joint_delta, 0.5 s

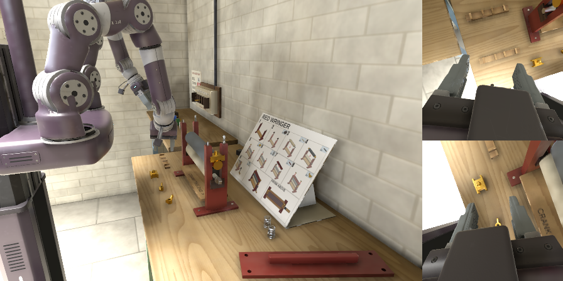R joints -31 19 47 103 -73 -28 29, 326 91 162, 4 55 -83, 98 -19 -8, 52. L joints 59 22 4 129 -119 -38 43, 329 399 275, 49 -23 -84, -43 -91 0, 72. Torso joints 798. Base. Camera 184 -898 499, 31 90 -30, 95 -32 -1

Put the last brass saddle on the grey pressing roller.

R384619572340595531383500 L500499500501500500500500
